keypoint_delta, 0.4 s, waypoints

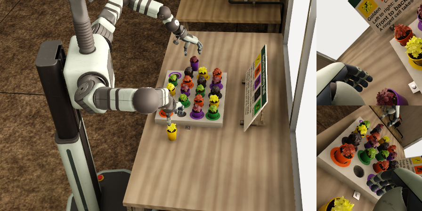R -32 1253 1381, 1 100 0, 44 0 90, 66, tips 12 0 104, 18 78 105, 3 78 105, -11 79 102. L 84 1256 1880, 0 100 0, -99 0 -14, 59, tips 13 -4 105, 17 -75 106, 3 -75 105, -11 -75 102. Base. Camera 1370, -5 65 76, 100 8 0

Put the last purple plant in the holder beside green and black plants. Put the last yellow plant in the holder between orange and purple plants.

R490509491501499503494499496t500500500i500500500m500500500r500500500 L507505510496500492502500507t500500500i500500500m500500500r500500500 B500500500
